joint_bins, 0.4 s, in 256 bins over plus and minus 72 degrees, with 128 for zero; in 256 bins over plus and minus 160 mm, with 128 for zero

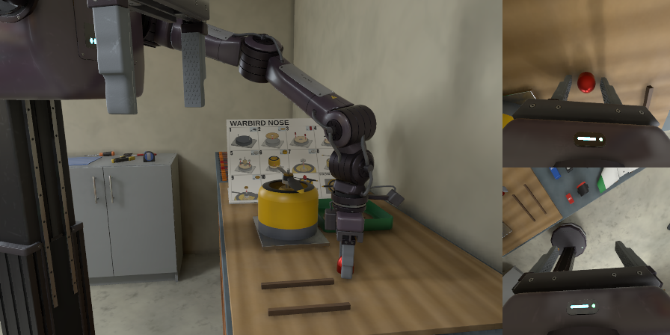R joints -22 134 25 119 -64 33 146, 420 -293 370, 0 0 -100, 0 -100 0, 110. L joints 73 5 -114 41 -60 7 138, 577 105 27, 0 0 -100, 12 -99 0, 55. Torso joints 903. Base. Camera 592 -578 374, -29 93 -21, 95 30 -1

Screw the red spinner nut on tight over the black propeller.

128 128 128 128 128 128 128 255 128 128 128 127 128 128 128 46 128 128 128 128
